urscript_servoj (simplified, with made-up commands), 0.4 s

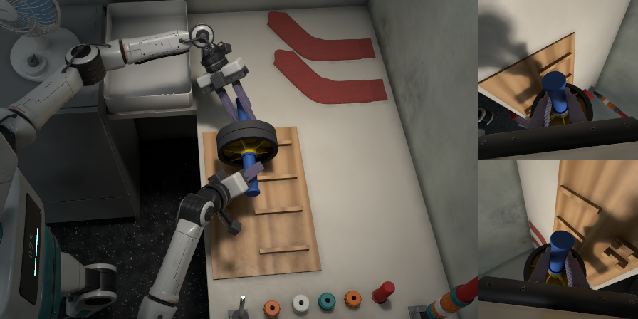R joints 63 -8 -60 67 -148 52 141, 629 225 119, 59 60 -54, -69 3 -72, 31. L joints 75 56 -68 50 -56 74 63, 632 376 116, 39 -66 -64, 84 -3 54, 30. Torso joints 291. Base. Camera 478 -386 1303, 9 48 -87, 99 -13 3
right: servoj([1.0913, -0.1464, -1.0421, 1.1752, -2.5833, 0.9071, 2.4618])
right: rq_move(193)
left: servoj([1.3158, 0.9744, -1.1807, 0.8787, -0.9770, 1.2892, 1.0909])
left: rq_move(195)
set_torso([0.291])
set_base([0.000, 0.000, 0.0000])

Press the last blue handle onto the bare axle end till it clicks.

right: servoj([1.0251, -0.1454, -1.0645, 1.1435, -2.6281, 0.8092, 2.4696])
right: rq_move(255)
left: servoj([1.2507, 0.9592, -1.1806, 0.8460, -0.9619, 1.2509, 1.0208])
left: rq_move(254)
set_base([0.000, 0.000, -0.0004])
